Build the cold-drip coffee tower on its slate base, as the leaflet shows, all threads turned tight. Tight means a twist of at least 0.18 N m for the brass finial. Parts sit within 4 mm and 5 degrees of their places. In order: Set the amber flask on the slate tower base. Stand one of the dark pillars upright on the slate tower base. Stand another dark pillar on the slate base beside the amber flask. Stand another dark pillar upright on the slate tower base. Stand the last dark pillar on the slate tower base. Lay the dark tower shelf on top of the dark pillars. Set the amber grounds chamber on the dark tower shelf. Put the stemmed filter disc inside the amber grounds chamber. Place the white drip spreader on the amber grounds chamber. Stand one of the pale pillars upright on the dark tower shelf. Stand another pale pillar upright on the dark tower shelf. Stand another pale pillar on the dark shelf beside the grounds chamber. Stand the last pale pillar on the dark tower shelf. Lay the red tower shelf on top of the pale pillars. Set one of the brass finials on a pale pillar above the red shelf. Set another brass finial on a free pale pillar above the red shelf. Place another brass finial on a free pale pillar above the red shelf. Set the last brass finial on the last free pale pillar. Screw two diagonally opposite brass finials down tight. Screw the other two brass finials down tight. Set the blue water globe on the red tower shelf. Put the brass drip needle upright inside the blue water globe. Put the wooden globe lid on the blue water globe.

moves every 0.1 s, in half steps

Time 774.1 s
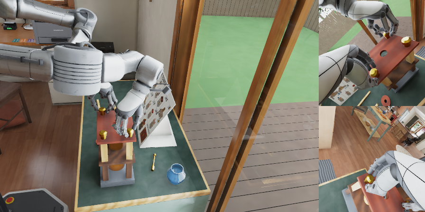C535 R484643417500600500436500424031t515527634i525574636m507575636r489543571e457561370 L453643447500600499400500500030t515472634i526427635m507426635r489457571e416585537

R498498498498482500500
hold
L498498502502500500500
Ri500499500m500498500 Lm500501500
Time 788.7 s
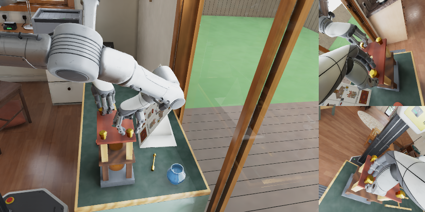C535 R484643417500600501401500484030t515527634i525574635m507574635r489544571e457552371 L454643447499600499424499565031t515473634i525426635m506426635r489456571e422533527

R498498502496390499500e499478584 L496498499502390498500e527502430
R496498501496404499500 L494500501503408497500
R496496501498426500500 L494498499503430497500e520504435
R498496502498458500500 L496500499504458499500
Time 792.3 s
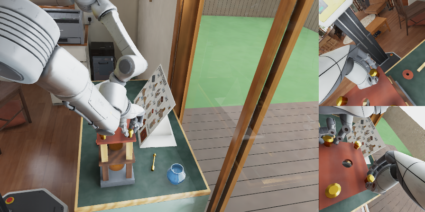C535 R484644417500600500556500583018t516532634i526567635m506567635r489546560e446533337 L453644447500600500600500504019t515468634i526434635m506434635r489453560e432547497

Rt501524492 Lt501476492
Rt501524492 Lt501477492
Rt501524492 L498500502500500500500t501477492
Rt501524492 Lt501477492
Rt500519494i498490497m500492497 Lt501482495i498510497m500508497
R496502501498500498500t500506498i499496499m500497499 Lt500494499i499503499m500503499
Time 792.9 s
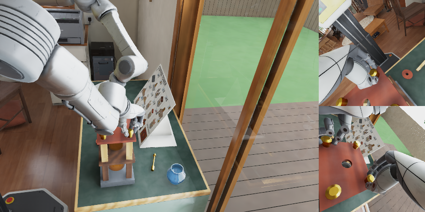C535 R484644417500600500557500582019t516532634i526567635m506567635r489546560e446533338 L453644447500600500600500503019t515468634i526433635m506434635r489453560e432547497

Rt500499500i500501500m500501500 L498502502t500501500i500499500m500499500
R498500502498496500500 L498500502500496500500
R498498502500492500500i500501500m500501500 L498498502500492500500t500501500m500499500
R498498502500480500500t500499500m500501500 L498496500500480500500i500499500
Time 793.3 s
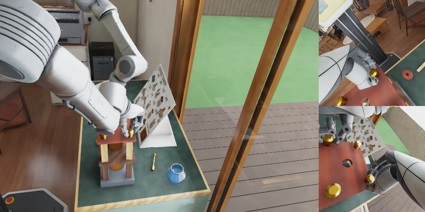C535 R484644417500600500554500584022t515530634i526569635m506569635r489546560e446533338 L454644447500600500600500507023t515471634i526432636m506432635r489453560e432547497

R496496501500462500500t500498500i500503500m500503500 L498496502500462498500t500502500i500497500m500497500
R498496502500432500500t499496500i500504500m500504500 L498498502500430498500t499504500i500496500m500496500
R498496502500406500500 L496498501500402500500t500503500e487494581
R498498502500392500500t500499500i500503500m500502500r500498504 L497498503498390500500t500501500i500497500m500497500r500501503
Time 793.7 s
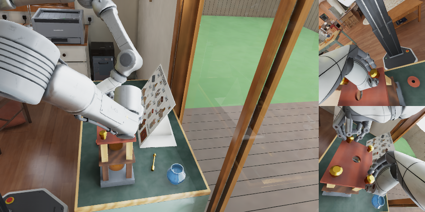C535 R484644416501600500504500600030t515526634i526573636m506573635r489546560e446541334 L454644447500600502582499558030t515474634i526428636m506428635r489453560e431546509

R498498502500390502500m500501500r500499506 L497498503498386500500t500499500r500503507
R498498502500388502500m500501500r500499507 L497498503498386500500r500503507
R497496503500388502500r500499506 L495498503498386498500r500502507
R495496503498390500500r500499505e538528608 L496496501498386498500i499500500
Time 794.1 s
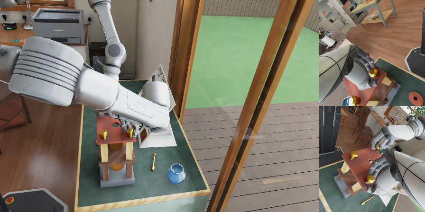C535 R485644416501600501431500572031t515527634i526574635m506574635r489544569e452550345 L454644447499600502514498599031t515473634i526426636m506426635r489457569e425541526

R496498501498390500500 L496496501498386498500r500500503
R498498502498388500500 L496498501498386498500
R498498502498388502500 L496498499498388498500
R497498503496388501500e511504611 L496498499500386498500
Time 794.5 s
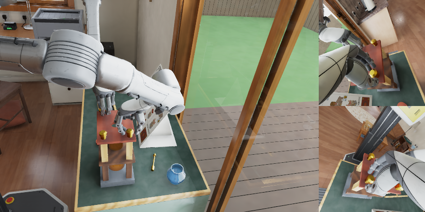C535 R484644416500600501400500501031t515527634i526574635m506574635r489544571e456553365 L454644447499600500437499578031t515473634i525426636m506426635r489456571e422533529

R495498503496392499500 L496498501501390496500
R495496503496410499500 L496498501503408497500
R498496502498434500500 L496500501502432498500
R498498502498462500500 L496500499502464498500
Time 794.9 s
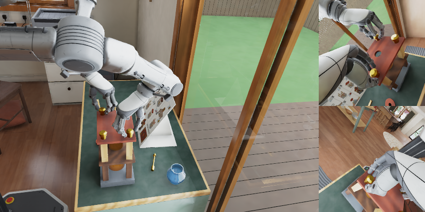C535 R484644417500600501416500446031t515527634i526574635m506574635r489544571e457550378 L453643447499600500404499530030t515473634i525426636m506426635r489456571e425532520

R498498500
hold
hold
R496498501t500501500i500498500m501499500 L498498500t500499500i500502500m500501500
Rt501504500i500495500m501496500 Lt501495500i500506500m500504500
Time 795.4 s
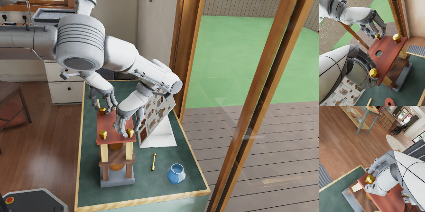C535 R484644417500600500417500444030t515527634i526574635m507573635r489544571e457550380 L454644447500600500404500528030t515473634i525426636m506426635r489456571e425532518

Ri500495500
Rt501504500i500495500m500496500 L498498500t501496500i500506500m500504500
Rt501504500i500495500m500496500 L498498500500498500500t500501500i500501500m500504500
R496498499500498500500t500499500i500499500m500495500 Lm500504500
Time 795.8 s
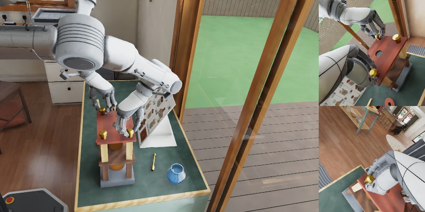C535 R484644417500600500417500444022t515530634i526569636m507569635r489544571e457550380 L454644447500600501404500528023t515470634i525431636m506431635r489456571e425532518

Rt500505499i499496499m499498499 Lm500505500
Rt502519494i498490496m499493496r500500498 Lt501491498i500506499m500502499
Rt503526491i498488495m499490495r500500497 L496496499t502480495i499511497m500506497r500500497
R496496501500498500500t502525492i498488496r500500497 L496496499500496498500t502478494i499511497m500507496
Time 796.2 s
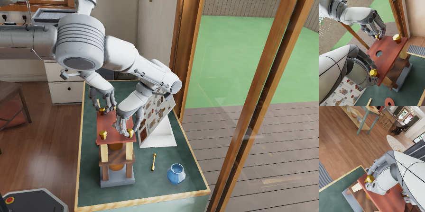C535 R484644417500600500418500443019t516532634i526567635m506567634r489544569e457550380 L454643447500600501404499527020t515469634i526433636m506433635r489456570e425532518

R496494501500484500500t502525492i498487496m500490496r500500497 L498496500500482498500t502477493i498512496m500510496r500500497
R496494501500468500500t502525492m500489496r500500497 L496494499500468500500t503474491i497514495m500511495r500500497e508498473
R496494499500458500500t502528490i498484495m500487495r500500497 L496494499500460500500t503471489i497515494m499513494r500500497
R496494499500460500500t503531488i497483494m499486494r500501497 L496496499500460498500t504468487i497517493m499514493r500500497
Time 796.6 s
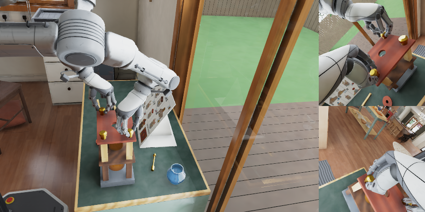C535 R484643417500600500430500429018t516533634i526567635m507568635r489544565e457547382 L454643447500600500400500508019t516468634i526433636m507433635r489456566e427532513

R496496499500474500500t503533486i497482493m499485493r500501497 L496498499500474498500t504466486i497518493m499515493r500499497e507502479
R496498501t503533486r500501497 L498500500t504467486r500499497
Rt503533486r500501497 Lt503470488i497516494m499513494r500499497
R498498502t503532486m499485493 L498498502500500500500t502477492i497513496m500510496r500499497
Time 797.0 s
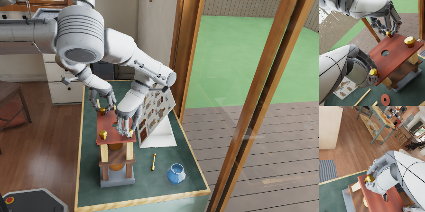C535 R484644417500600500438500421018t516533634i527567635m507567635r489545561e457546383 L454643447500600500400500497018t516468634i526433635m506434635r489455562e428532510

Rt503532486r500501499 Lt503473490i497515495m500511495
Rt503532486 Lt502475491i497514495r500499499
R496498499t503532487 Lt502477492i498514495m499510495r500499499
R496500499t503532487 L498500500t502477492
R496504499500502498500t503532486 L498502500t502477492
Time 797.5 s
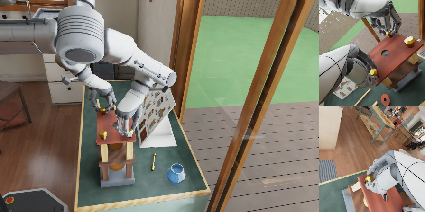C535 R484644417500600500438500421017t516533634i527567635m506567635r489546560e457546383 L454644447500600500400500497018t516468634i526433636m506434635r489454560e428532511

R496506499500504500500t503532486 L498504500500502500500t502477492
R496506499500506500500t503532486 L498506500500506500500t503473490i497515494m500511495
R498508500500518500500t503532486 L498506500500520500500t503470488i497516494m500513494
R498506500500532500500t503532487e500520498 L498506500500534500500t504467486i497518493m500514493e494502527
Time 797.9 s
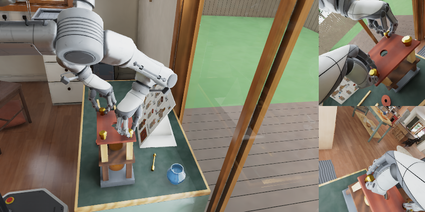C535 R484644417500600500431500428017t516533633i527567635m506567634r489546560e457548383 L454644447501600500400501506018t516468634i526434635m507434634r489454560e427533512

R498506500500548500500t503532487 L500506500500550500500t503467486
R498506500500560500500t503532487 L500506500500562502500t503467487m499514494
R496506499502568500500t503532487 L498504500500568502500t503467487e484506554
R497506497502568500500t503532487 L498504500500570500500t504467486
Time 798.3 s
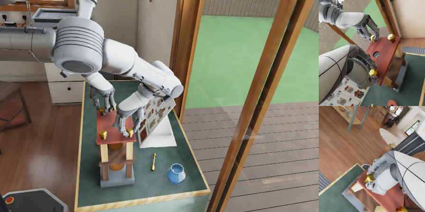C535 R484644417500600500407500463017t516533633i527566635m506567634r489546560e457551378 L454644447500600501412500547018t516468634i527434635m506434634r489454560e425532521

R497506497502568500500t503532487 L498506500500570500500t504467486
R496506499500568500500t503532487 L498506500500568502500t504467486
R496506499500568500500t503532487 L498504500500568502500t504467486
R497506497502570500500t503532486 L498504500498570502500t504467486m500513494
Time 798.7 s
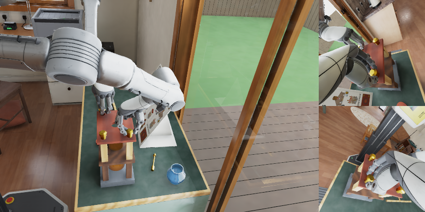C535 R484644417501600499400501510017t516533633i527566635m506566634r489546560e457554368 L454644447500600501444499583018t516468634i527434635m506434634r489454560e422533528

R497506497502570500500t503533486m500487494e493504445 L498504500498570502500t504467487
R496506499502568500500t503533486 L498504500500570500500t504467486
R496506499502564500500t503533486 L498504500500566500500t504467486
R497506497502560500500t503533486 L498504500500562502500t504467486e509536494
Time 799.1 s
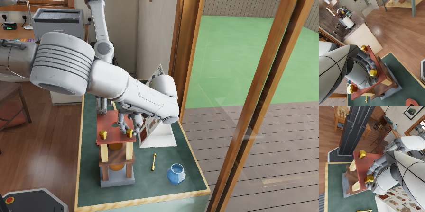C535 R484644417500600500415501553017t516533633i528566635m507567634r489546560e455552356 L454644447501600500489500599018t516468633i527434635m507434634r489454560e422537531

R496506499502556500500t503533486 L498504500500556502500t504467487i496518493
R496506499500552500500t503533486 L498504502500552500500t504467487
R496506499500548500500t503533486 L498504500500550500500t504467487
R496506499502544500500t503533486 L498504500500546502500t504467487
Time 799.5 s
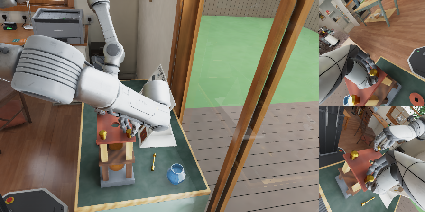C535 R484644417500600499439501579017t516533633i528566635m508567634r489546560e452551347 L454644447501600500524500597017t516468633i526434635m506434634r489454560e424542528

R496506499502534500500t503533486 L498504500500534502500t504467487
R496506501500522500500t503533486i495483493 L496504499500522500500t504467487
R496506501500516500500t503533486 L496504499500516500500t504467487
R497506503500514500500t503533486 L496504499500514500500t504467487
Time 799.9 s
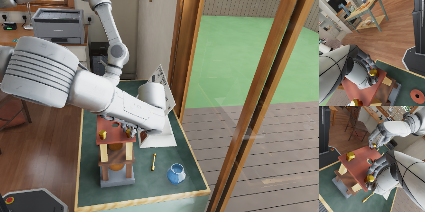C535 R484644416500600500450501587017t516533633i528565635m508567634r489546560e451550342 L454644447500600500537500593017t516468633i526434635m506435634r489454560e425543526

R498506502500514500500t503533486 L496504499500514500500t504467487
R498498500500498500500t503533487i495483494 L498498502500498500500t504467487
Rt503533487 Lt504467487m500512495
Rt503533486 L498500502t504467487
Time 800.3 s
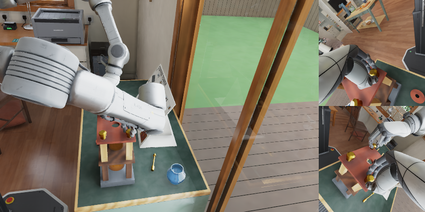C535 R484644416500600500449500586017t516533634i528566635m508567634r489546560e450550342 L454644447500600500536500593017t516467634i526434635m506434634r489454560e425543526

Rt503533486 Lt503467487
Rt503533486 Lt503467487
Rt502522493i496488496m499491497 Lt502478493i497513496m500508497
Rt500505499i499497499m500498499 Lt500495499i499503499m500502499
Rt500499500i500501500m500501500 Lt500501500i500499500m500499500
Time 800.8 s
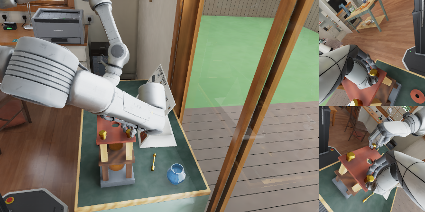C535 R484644416500600500450500586018t515532634i528566635m507567635r489546560e450550342 L454644447500600500536500593019t515468634i526433636m506434634r489454560e425543526

hold
Ri500501500 Lm500499500
Rt500499500i500501500m500500499 Lt500500499i500500499m500499500
Rt500497500i500503500m500503500 Lt500503500i500497500m500496500
Rt499493500i500509500m500508500r500499504 Lt499507500i500492500m501491500r500502504
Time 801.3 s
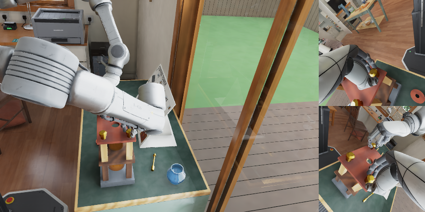C535 R484644416500600500450500587024t515530634i528569635m507570634r489546560e450550342 L454644447500600500537500593024t515470633i527430635m506431635r489454560e425543526

Rt499491500i498512500m500513501r500499506 Lt498510500i499487499m501487500r500502505
Rt498490500i498512500m500513500r500499506 Lt498510501i499488500m501488501r500500507
Rt498490500i498510500m500511500r500499506 Lt498510500i499490500m500490500r500501506
Rt498490500i499510500m499509500r500499505 Lt498510500i500491500m500490500r500501506
